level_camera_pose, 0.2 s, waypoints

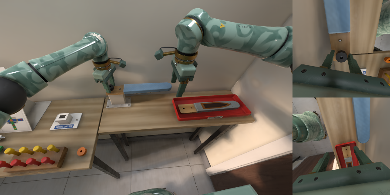R 126 309 334, 0 100 0, -8 0 100, 76. L -182 382 407, 1 100 0, -22 0 -98, 42. Base. Camera 1291, 0 75 66, 100 0 0
R531577333500600500492500600076 L455595352501600500478500402042 B500500500

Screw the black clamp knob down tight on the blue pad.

L455596352501600500528500404042
